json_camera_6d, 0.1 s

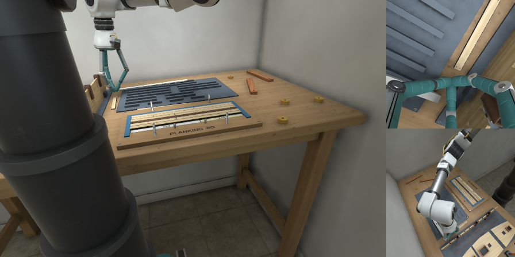R -300 -153 753, -4 86 51, -97 8 -21, 0, tips 0 -4 200, 5 4 200, -5 4 200. Base. Camera 1070, -6 -87 -49
{"arm": {"position": [-0.300, -0.153, 0.753], "rotation": [0.221, 0.511, -0.831, -0.974, 0.077, -0.212], "gripper": 0.000, "thumb": [0.000, -0.004, 0.200], "index": [0.005, 0.004, 0.200], "middle": [-0.005, 0.004, 0.200]}, "base": [0.000, 0.000, 0.000]}

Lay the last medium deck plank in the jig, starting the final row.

{"arm": {"position": [-0.299, -0.144, 0.757], "rotation": [0.221, 0.510, -0.831, -0.974, 0.077, -0.212], "gripper": 0.000, "thumb": [0.000, 0.002, 0.197], "index": [-0.001, -0.001, 0.197], "middle": [0.001, -0.001, 0.197]}, "base": [0.000, 0.000, 0.000]}
